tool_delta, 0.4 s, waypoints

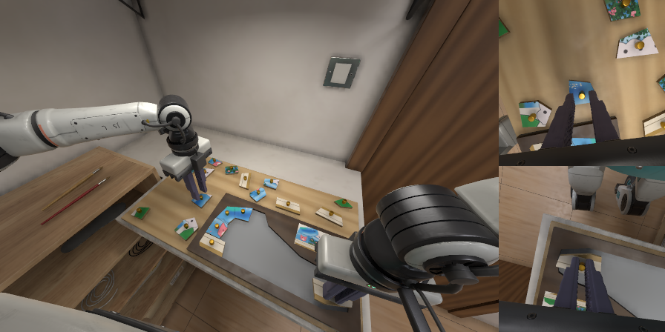R 164 401 76, 1 100 0, -96 1 29, 11. L -157 408 334, 0 100 0, 48 0 88, 24. Base. Camera 466, 0 67 75, 100 0 0

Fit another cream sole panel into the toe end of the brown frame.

R500500513500500500489 L500500500500500500500 B500500500
